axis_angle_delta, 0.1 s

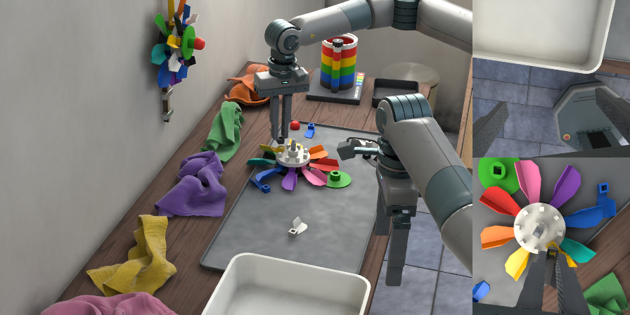R 659 -436 91, 0 0 -100, 95 31 0, 15. L 492 231 227, 0 0 -100, 0 -100 0, 128. Camera 720 1313 1048, 2 -86 -51, -100 -3 0

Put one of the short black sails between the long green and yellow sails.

right position: -2.2 -1.5 -0.7; rotation: -0.01 0.46 -0.89 0.8; gripper: 0.0
left position: 0.0 0.0 0.0; rotation: 0.12 -0.99 0.05 0.1
